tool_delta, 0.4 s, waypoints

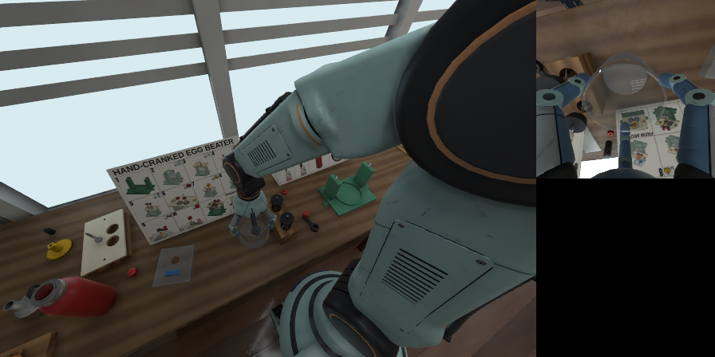R -51 522 265, -1 100 -1, -96 -1 29, 105, tips 0 -62 147, 52 29 147, -53 30 147. Base. Head -25 50. Camera 666, 0 77 64, 100 0 0

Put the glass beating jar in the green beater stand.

R471469399492508540485t500514500i477490499m523488499 B499500500 E501500
